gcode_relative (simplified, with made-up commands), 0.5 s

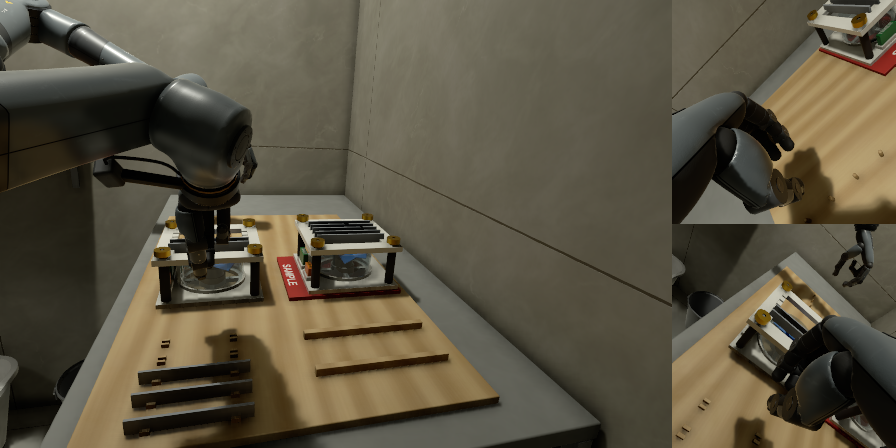R 459 -58 948, 1 7 -100, -5 100 7, 13, tips 17 32 123, 25 61 124, 6 61 125, -13 41 67. L 508 418 970, 0 -1 -100, -99 17 0, 30, tips 17 -23 123, 26 -70 125, 6 -70 125, -13 -40 67. Base. Camera 500 -567 1171, 26 92 -31, 97 -25 7

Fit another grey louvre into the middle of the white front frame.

T1 G91 G1 X-3.5 Y-80.1 Z-41.5 A0.6 B0.0 C-0.4 S13.1
T2 G91 G1 X0.0 Y0.0 Z0.0 A0.0 B0.0 C0.0 S29.9
